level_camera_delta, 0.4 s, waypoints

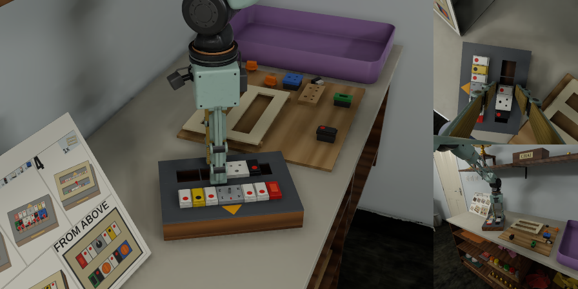R -10 686 951, 1 100 0, -12 0 99, 59. Base. Camera 758, -1 56 83, 100 1 0

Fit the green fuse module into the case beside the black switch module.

R501487502500500500500 B500500500
